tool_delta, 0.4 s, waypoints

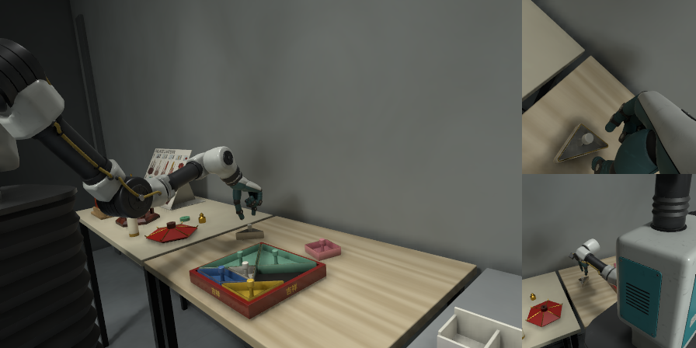R -72 320 1104, 0 100 -1, 69 1 72, 22, tips 15 21 124, 15 73 126, 6 43 74, -10 40 66, -21 40 59. Base. Camera 408, -2 17 99, 100 9 0

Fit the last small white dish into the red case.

R509514511499501500499t500500500i500500500m500500500r500500500l500500499 B500500500
